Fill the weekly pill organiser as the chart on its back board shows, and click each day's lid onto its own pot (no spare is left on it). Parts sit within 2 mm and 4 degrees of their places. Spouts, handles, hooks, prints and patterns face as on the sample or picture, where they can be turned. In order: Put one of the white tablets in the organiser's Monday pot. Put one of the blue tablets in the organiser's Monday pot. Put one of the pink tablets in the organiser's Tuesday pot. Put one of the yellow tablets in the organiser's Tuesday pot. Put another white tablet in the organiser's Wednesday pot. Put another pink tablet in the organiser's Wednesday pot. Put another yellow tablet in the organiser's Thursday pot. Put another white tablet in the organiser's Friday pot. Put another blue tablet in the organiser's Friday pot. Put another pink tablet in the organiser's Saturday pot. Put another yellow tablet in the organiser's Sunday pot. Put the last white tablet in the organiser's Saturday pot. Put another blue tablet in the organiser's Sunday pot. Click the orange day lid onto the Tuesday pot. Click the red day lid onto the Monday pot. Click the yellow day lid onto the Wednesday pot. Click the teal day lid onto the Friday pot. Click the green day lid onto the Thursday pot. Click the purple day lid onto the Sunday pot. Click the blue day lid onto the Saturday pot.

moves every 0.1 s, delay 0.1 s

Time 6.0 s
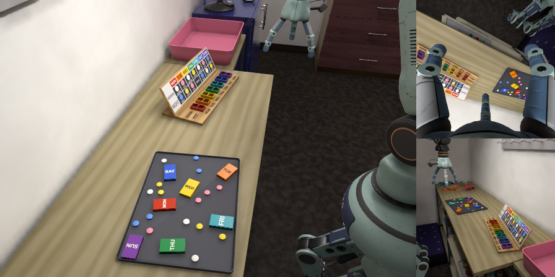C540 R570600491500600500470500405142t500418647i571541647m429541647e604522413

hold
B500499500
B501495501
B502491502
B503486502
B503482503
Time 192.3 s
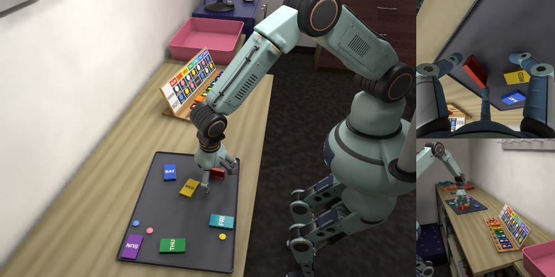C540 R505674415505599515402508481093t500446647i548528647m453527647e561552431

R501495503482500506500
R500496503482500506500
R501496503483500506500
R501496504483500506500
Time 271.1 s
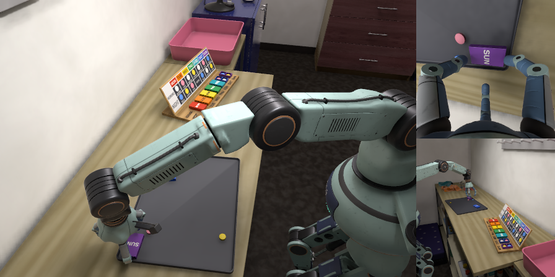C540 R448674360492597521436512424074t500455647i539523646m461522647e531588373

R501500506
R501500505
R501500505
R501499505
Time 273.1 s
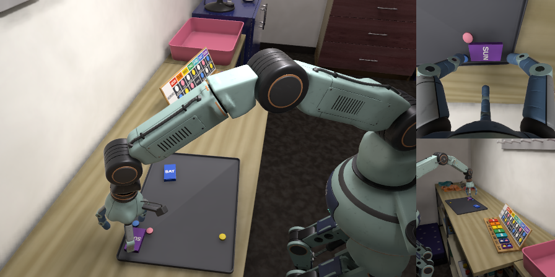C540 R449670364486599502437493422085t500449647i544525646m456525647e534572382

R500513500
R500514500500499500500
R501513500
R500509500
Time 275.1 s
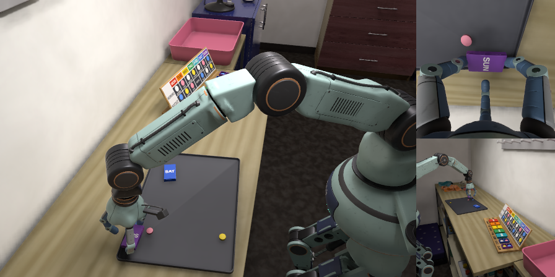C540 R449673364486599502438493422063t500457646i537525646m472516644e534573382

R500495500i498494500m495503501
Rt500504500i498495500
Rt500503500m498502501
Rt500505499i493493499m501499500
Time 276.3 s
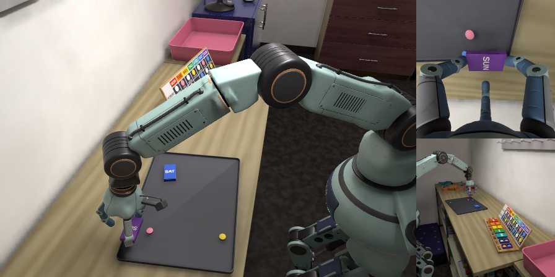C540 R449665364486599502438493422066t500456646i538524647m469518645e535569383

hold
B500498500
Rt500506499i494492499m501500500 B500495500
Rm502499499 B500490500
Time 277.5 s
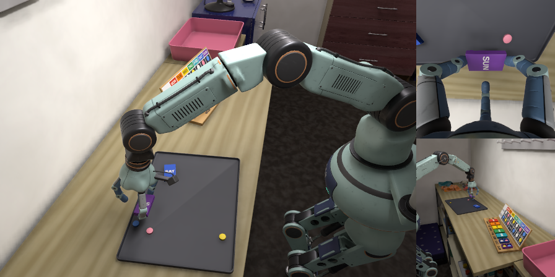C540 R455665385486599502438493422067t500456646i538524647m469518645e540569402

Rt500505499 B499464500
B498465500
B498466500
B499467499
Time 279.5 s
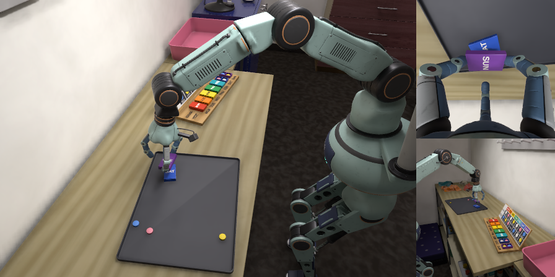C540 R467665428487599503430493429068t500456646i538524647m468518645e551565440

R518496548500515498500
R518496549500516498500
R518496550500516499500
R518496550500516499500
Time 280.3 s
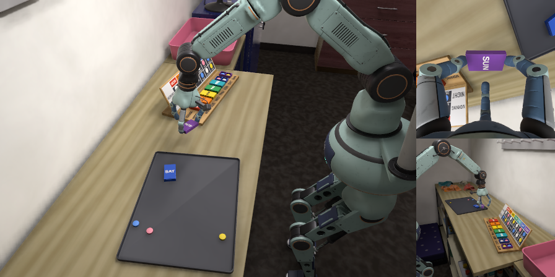C540 R483662471491599507405494468068t500456646i538524647m468518645e560551460

R518496551501516499500
R518497550501516499500
R518498551501516499500
R518498551501516500500
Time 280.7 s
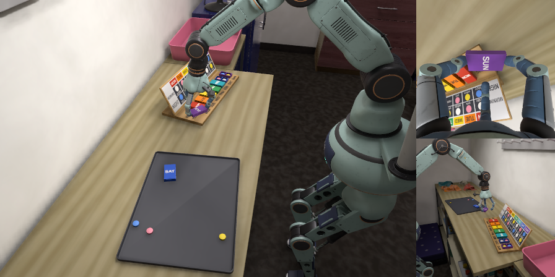C540 R491660494494599509400495492068t500456646i538524647m468518645e564548469

R518498550501515500500
R518498550501515500500
R518498550501516500500
R518499551502516500500
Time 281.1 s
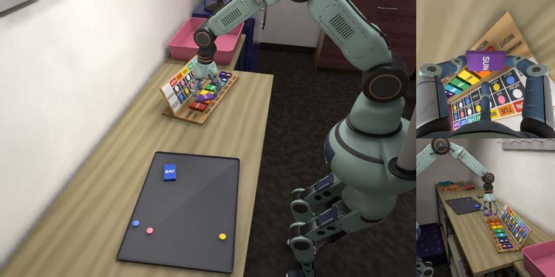C540 R500659516497599511401495516068t500456646i538524647m468518645e567548479

R518499550502515500500
R519499551502516500500
R518500550502516500500
R518501551502516500500
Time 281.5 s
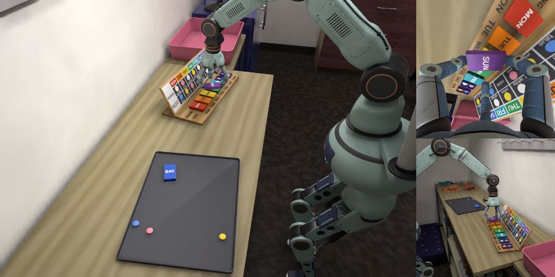C540 R508659539500599514408494539068t500456646i538524647m468518645e569550488

R518501549502515501500
R518501550502515501500
R518502550502515501500
R518504551502516501500
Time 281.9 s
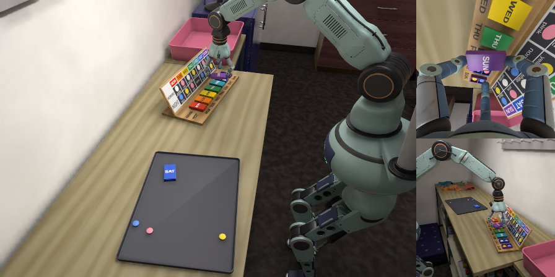C540 R516659561502599516420492559068t500456646i538524647m468518645e572555499

R518506550503515500500
R516507545503513500500
R513508537502512501500
R511510529502509501500
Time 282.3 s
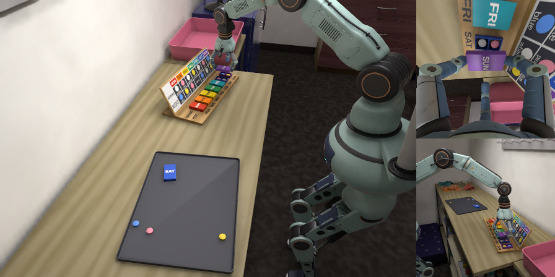C540 R524662582505598518435490575068t500456646i538524647m468518645e573564510

R508511520502506501500
R504510511
R501508505501501500500
R500505502500501500500
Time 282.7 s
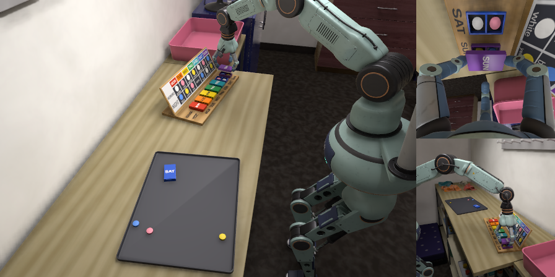C540 R527666589505598519441488580068t500456646i538524647m468518645e574570515

hold
hold
hold
R500503499500499500500
R500507499
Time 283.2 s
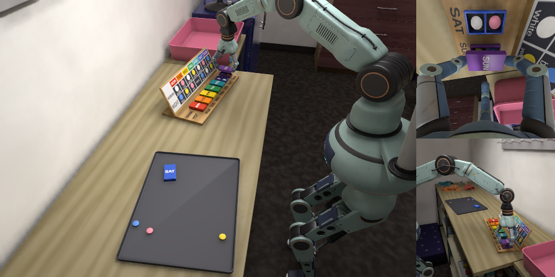C540 R527667590505598519442488580068t500456646i538524647m468518645e574572516

R499508499500499499500
R499507499
R500506500500499500500
R501506500
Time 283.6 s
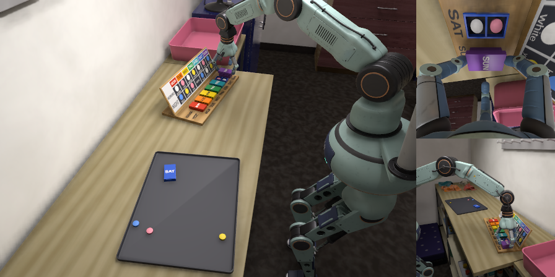C540 R526670589506598519441488580068t500456646i538524647m468518645e573573516

R500506500
R500505500t500504499i497495499
Rt500501500i499498500
R500501500t500499501i501500500m499501501
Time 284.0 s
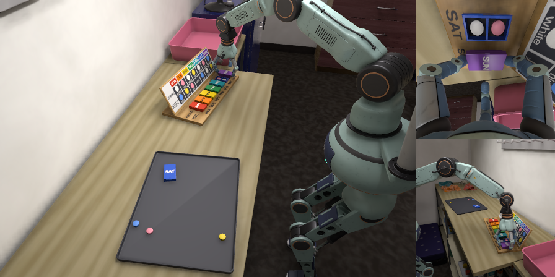C540 R527673589506598519440488579068t500456646i539524646m468518645e573574517

Rt500496501i502501500m497502502
Rt500495501i504502500m495503502
Rt500489500i510505500m489507501
Rt500492500i508503500m489507500
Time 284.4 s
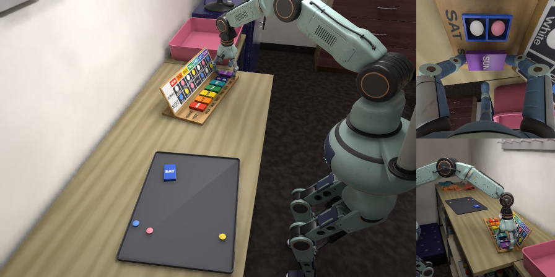C540 R527673589506598519440488579076t500451647i542525647m464521647e573574517

Ri505502500m491505500
Rt500499500i501500500m495503500
hold
R500499500
R500495500
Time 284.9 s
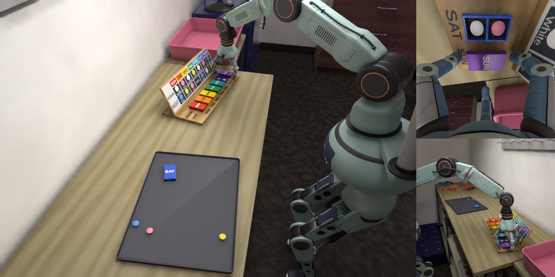C540 R527673589506598519440488579093t500445647i548528647m454527647e573574517

R500492500t500506500i495497500m504497500
R500490500t500512498i490494499m510494498
R500490500t500512498i490494498
Rt500511494i490494494m510494492
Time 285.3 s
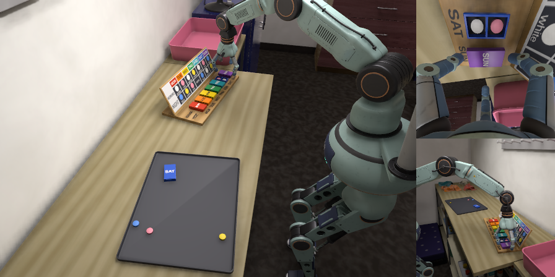C540 R526670589506598519440488579084t500450646i544526647m457525647e573573516

R500499500500500499500t500511491i488493488m512493487
R500502501t500511490i491495491m508496491
R500503501500501499500t500507497i496498499m503499500
R500504500t500498501i498499496m501499497
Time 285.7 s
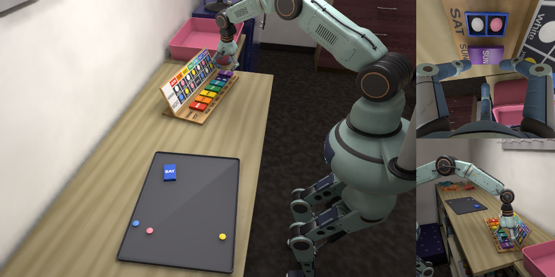C540 R526669589506598519440489579051t500466637i529517636m471516635e573573516

R500505500499500499500t500498500
R500506500t500500497
R500507500500501499500t500503497i499499500m501500500
R500508500t500506496i494496497m506497497
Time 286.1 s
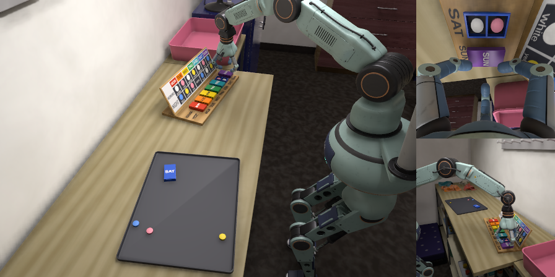C540 R527671589508598518441490580048t500466636i527516633m473515633e573575517

R500509500500500500500t500501499i499499499m501499499
R500512500t500500499i502501500m499501500
R500515500
R500518500t500498501
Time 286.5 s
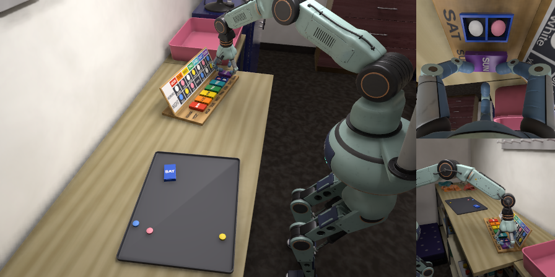C540 R527675589508598518441490580042t500470632i524514631m475514632e572577517

R499523500i504501502
R499527501t500497504i504501503
R499529501i505501505
Ri506500507
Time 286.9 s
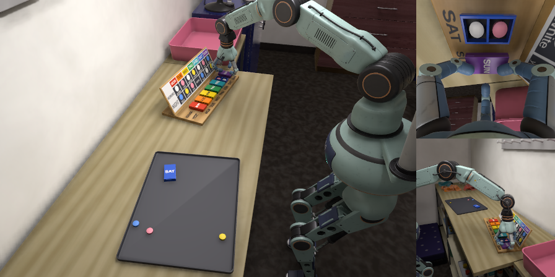C540 R527676589507598517441490580044t500470627i525516628m473516633e572579518

Rt500497508
Rt500497509i507500509
Rt500496510i508500509
R499525501t500495510i509500510
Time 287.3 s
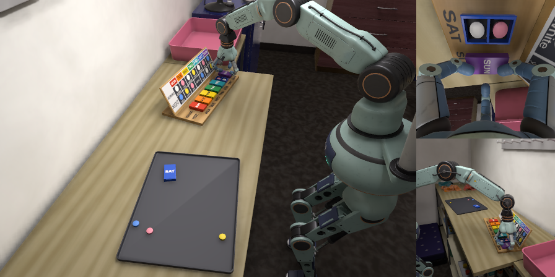C540 R527676589506598517440490580044t500471627i524516628m473516633e572579518

R499509501t500494511i510500510
R499493500
R498486499t500493508i511501508
R498483495t500492505i513504507m496502504
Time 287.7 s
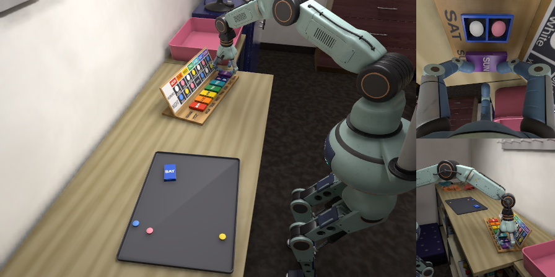C540 R527674589508598516441491580046t500469636i527515635m473516633e573577518

R496480487501500500500t500495505i513509510m490505512
R493480479500500501500t500486507i510509507m484509513
R488482469499500501500i505506504
R486484460498500501500
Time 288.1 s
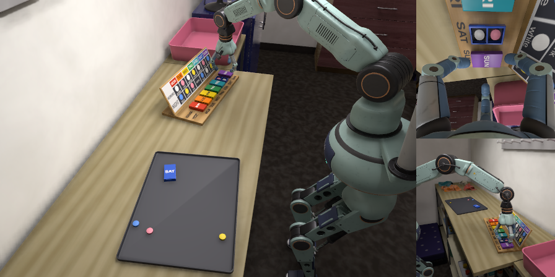C540 R524666584507598518441490580073t500459644i544523646m463521643e573569513

R484486454498500501500m497502501
R482488450498500502500
R482492450498501502500t500499500
R482494449498501502500
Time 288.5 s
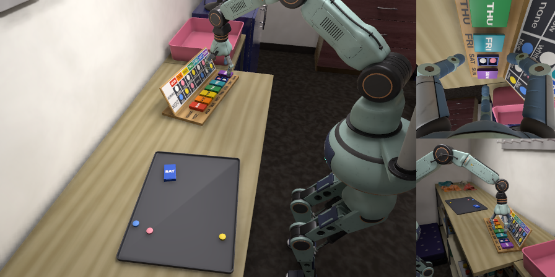C540 R517659565505599516441490580085t500450646i545525647m456525647e571558502

R482496450498500502500
R482496450497500502500
R482497449497500502500
R482499449498500502500
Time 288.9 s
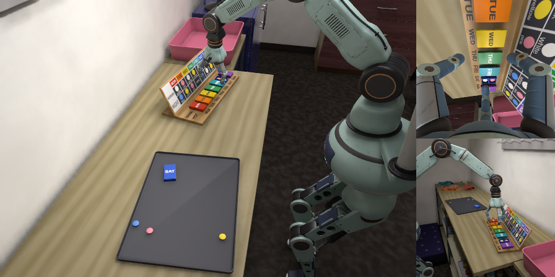C540 R509657542502599513442490581086t500449647i545525647m456525647e570551491

R482500450498500502500
R482500449497500502500
R482500449
R482501450498500502500
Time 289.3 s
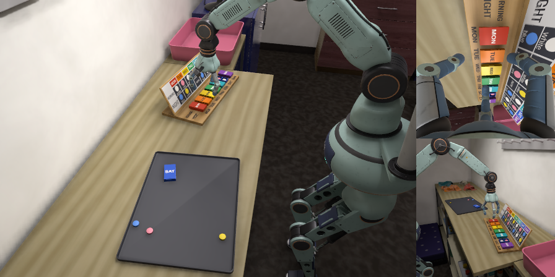C540 R501657519499599510442491581086t500449647i545525647m456525647e568548481

R482502449498500502500
R482503449497500502500
R482503449497500502500
R482503450498500502500
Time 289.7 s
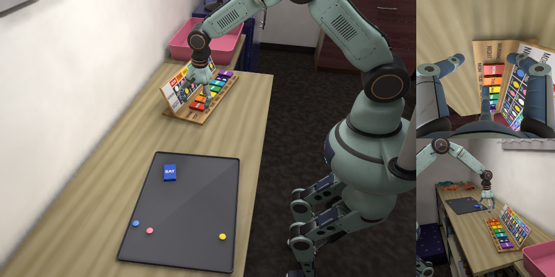C540 R493657497496600508443492581086t500449647i545525647m456525647e565547472

R482504450498500502500
R482505450498500502500
R482505450498500503500
R482506450498500503500
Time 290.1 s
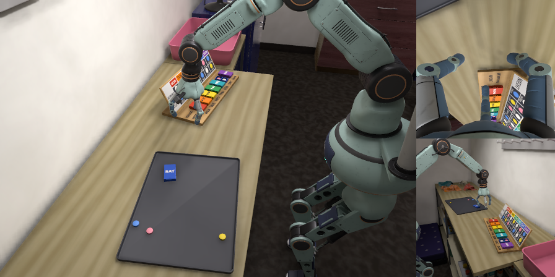C540 R484659474494600505443492582086t500449647i545525647m456525647e561549463

R482507449498500502500
R482507449497500502500
R482508449497499502500
R482509451498499502500
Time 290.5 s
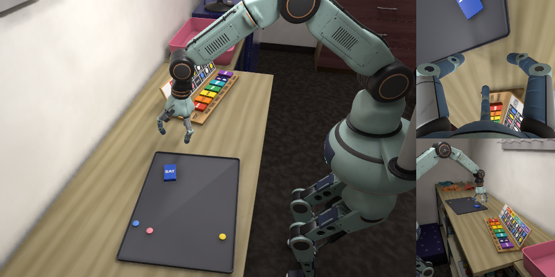C540 R476662452490599503443492582086t500449647i545525647m456525647e557554453

R484510455498500502500
R486511460498500502500
R489511468499500502500
R491511475499500502500
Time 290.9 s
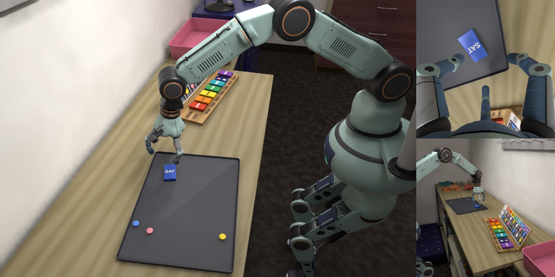C540 R469666432488599500443493582086t500449647i545525647m456525647e552563444

R494510484
R497509491
hold
hold
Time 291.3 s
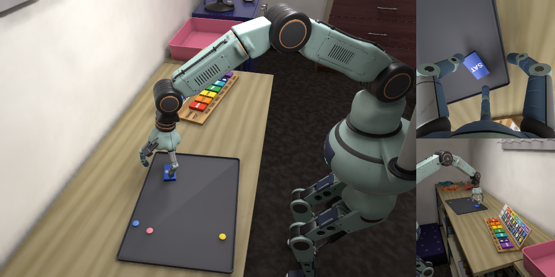C540 R466670424486599500443493582086t500449647i545525647m456525647e550568440

hold
R500501500
hold
R499507501
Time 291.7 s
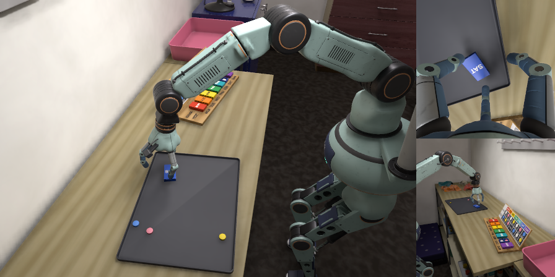C540 R466671424486599499443493582086t500449647i545525647m456525647e550568440

R498512501499499500500
R499514501
R500512501
R500509500
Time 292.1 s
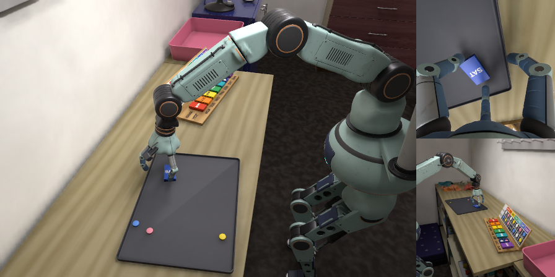C540 R465675424486599498442493582086t500449647i545525647m456525647e549571440

R500506500
hold
hold
Rt500505500i496498500m504497500
hold
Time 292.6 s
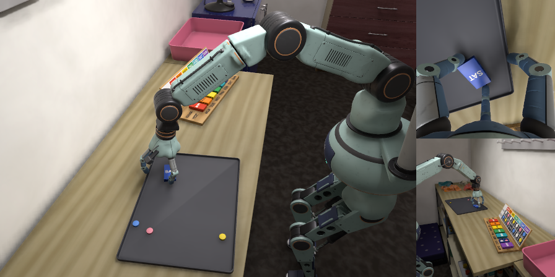C540 R466678424486599499442493582085t500449647i545525647m456525647e548572440

Rt500505500i496498500m504497500
Rt500504499i495498499m504497500
Rm504498499
Rt500501500i499500500m501500500
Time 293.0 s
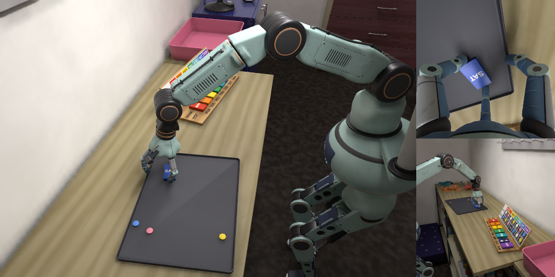C540 R466678424486599499442493582077t500455646i540523647m458524647e548572440

Rt500505500i494497499m507496499
Rt500510499i488493498m512492498
Rt500513498i485491497m516490497
R500496500t500511498i491494498m512490498
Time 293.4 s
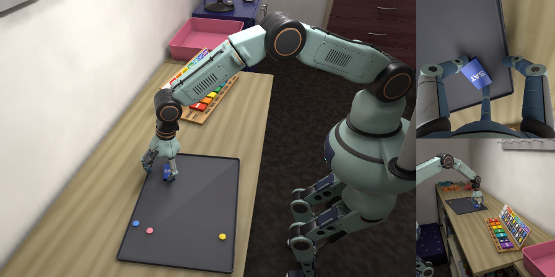C540 R466678424486599498442493582069t500457646i534520646m461524646e548572440

R500492500t500510497i497498499m509488498
R500488500t500508497i502501500m505488499
R500487500t500506498i504503501m503489499
R500488500t500505498i505503501m502490499
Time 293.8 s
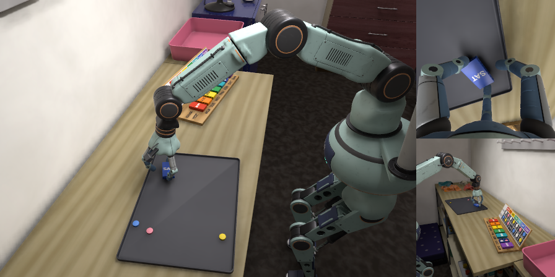C540 R465675424486599498443493582061t500458646i526515644m464526646e549570440

R500491500t500504499i506503501m502492499
R500496500m503493500
R500499500i503502501
hold
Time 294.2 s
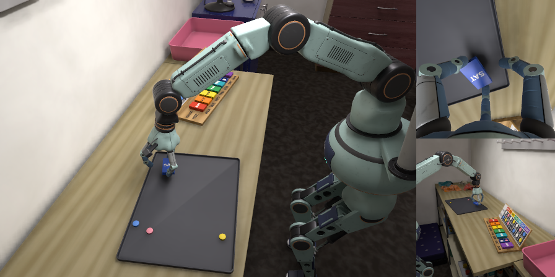C540 R465671424486599498443493582068t500457645i531518645m460523646e550568441

Rt500505499i499500500m506493499
R500499500t500506499m507493498
R502495503i498499499
R503489509500498500500
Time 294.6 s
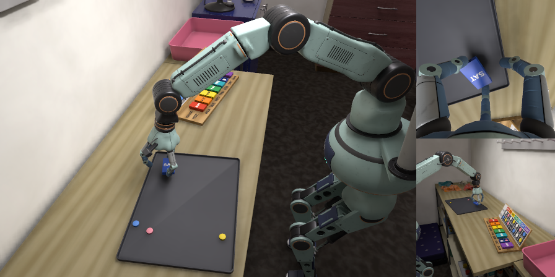C540 R466670424486599498442493582068t500457645i532518645m460523647e550568441

R506486518500496500500m506493499
R510486528500494500500
R514487539500492500500t500505499i501500500m505493499
R516488547501490500500m504494499
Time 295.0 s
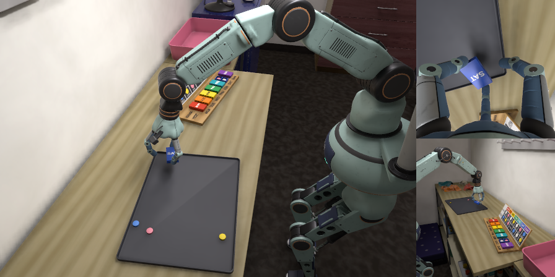C540 R469665434486599497437493577067t500457645i531518645m461523646e552562445

R518490550501490499500i501501501
R518491552500489499500i501501501
R518493552500489500500
R518495551501489500500m505494499
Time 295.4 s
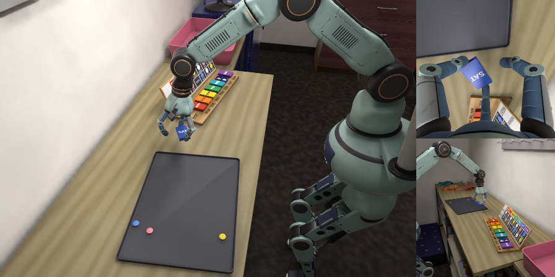C540 R477660456487599495425493566068t500457645i532519645m460524646e558553456

R518496551501489499500i499499499m506493499
R518496550500490499500t500506499
R518497551500490500500
R518497552501489500500
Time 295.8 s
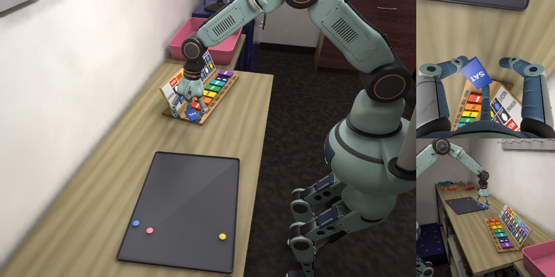C540 R485659478488599493415493553067t500457645i531518645m460524646e563548467

R518498551501489500500t500505499m505493499
R518499552501489500500i501501501
R518499552501489500500
R518500552500489500500m505494500
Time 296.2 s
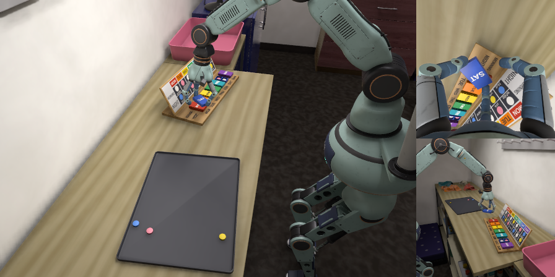C540 R493658501489599492408492538068t500457645i532518645m460523646e567547477

R518501551500489500500m505494499
R518501552501489501500
R519502551501489501500i499499500m507493499
R518503550500489500500
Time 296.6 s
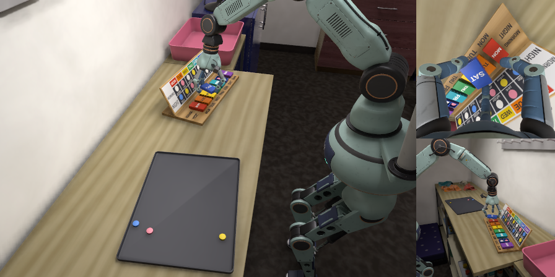C540 R502658524489599490403491522068t500457645i532519645m460523646e570549488

R518504551500489500500
R518506551501489501500m506493499
R518507552501489501500
R518508550500490501500
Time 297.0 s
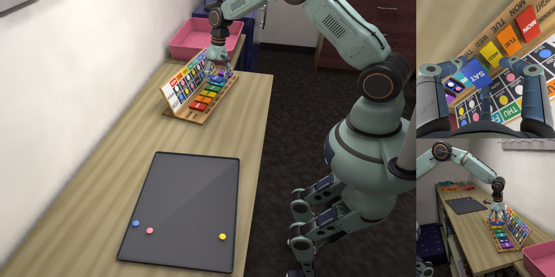C540 R510660546490599488401491505067t500457645i532518645m461523646e572555500

R516510545500491501500
R513512537501492501500m505494499
R510513529501494500500
R507512519500496500500
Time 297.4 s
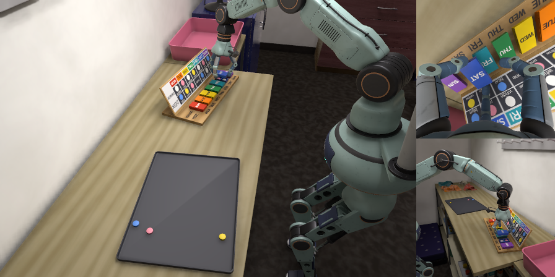C540 R517665565491599486401489492067t500457645i532518645m461524646e574566512

R504511511
R501509505
R500505502501500500500
hold
